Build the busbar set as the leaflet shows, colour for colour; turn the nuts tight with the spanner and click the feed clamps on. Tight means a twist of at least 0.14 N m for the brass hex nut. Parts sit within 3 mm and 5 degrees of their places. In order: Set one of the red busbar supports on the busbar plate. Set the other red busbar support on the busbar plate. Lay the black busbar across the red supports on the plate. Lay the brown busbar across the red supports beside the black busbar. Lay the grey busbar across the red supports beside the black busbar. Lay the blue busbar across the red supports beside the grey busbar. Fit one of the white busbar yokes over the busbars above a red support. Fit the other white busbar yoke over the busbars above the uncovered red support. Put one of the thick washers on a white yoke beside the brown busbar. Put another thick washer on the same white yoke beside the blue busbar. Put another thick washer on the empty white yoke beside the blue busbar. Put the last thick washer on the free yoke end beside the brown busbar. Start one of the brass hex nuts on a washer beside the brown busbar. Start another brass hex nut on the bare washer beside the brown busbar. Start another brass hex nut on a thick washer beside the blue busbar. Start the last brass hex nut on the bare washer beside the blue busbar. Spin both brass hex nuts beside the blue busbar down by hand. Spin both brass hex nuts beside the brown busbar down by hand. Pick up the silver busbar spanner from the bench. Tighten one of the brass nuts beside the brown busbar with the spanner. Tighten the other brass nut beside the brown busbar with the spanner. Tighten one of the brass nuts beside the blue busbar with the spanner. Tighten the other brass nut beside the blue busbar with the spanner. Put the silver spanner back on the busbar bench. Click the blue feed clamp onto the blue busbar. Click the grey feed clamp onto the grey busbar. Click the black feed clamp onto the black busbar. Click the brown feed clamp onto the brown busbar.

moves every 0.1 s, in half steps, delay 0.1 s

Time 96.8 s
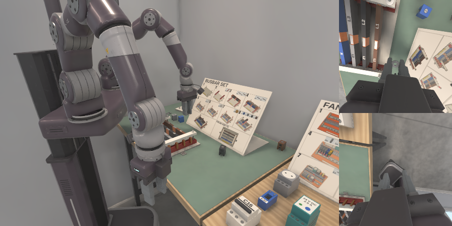C522 R484593344499600500437500422036e458476369 L518595472499600502588500547020e482479481

L509522403497540500500
L508524427498530499500
L504526456498520499500
L501516481
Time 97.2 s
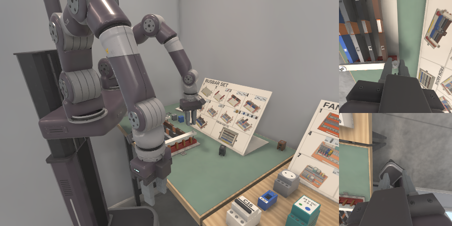C522 R484593344499600501437500422036e458476369 L520601456499600502597501525020e484486471

L498506496
L497500500
hold
L498498499
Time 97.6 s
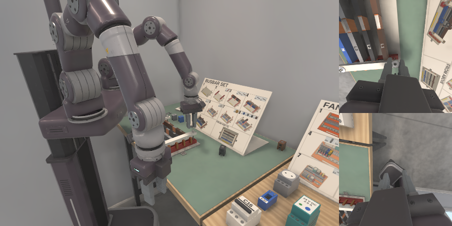C522 R484593344499600501437500422036e458476369 L520602455499600501597501524020e484486470

L502500484498502499500
L506500472
L505500479
L500502493
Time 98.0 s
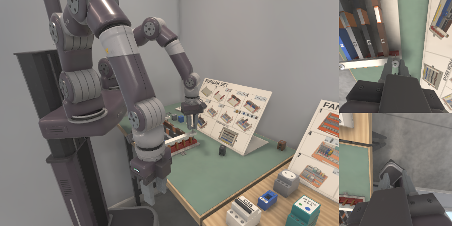C522 R484593344499600501437500422036e458476369 L521602451499600501597501523020e484488468

L499508502
L498512503
L499508502
hold
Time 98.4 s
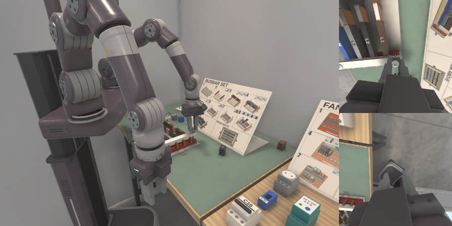C522 R484593344499600501437500422036e458476369 L521604451500600501597500523020e485489467

hold
L499494502
L498486503
L496484512
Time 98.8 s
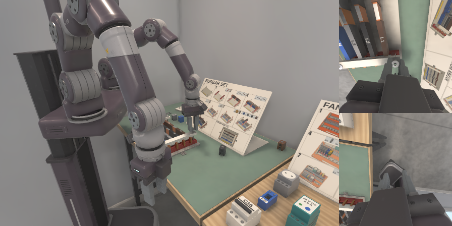C522 R484593344499600501437500422036e458476368 L522603451499600500597500523020e484488468

L492490521
L491494526
L492496524
L494496515
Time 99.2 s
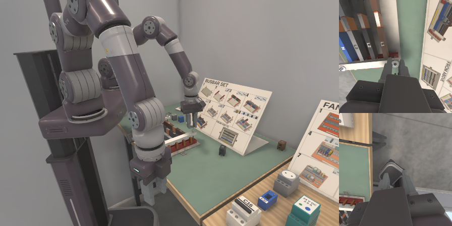C522 R484593344499600501437500422036e458476369 L520601456499600500597500523020e484486471

hold
hold
hold
L501500491
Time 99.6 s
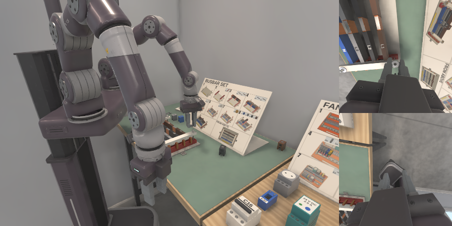C522 R484593344499600501437500422036e458476368 L520601456499600500597500523020e484486471

L504502481
L504502478
L503502482
L501504491
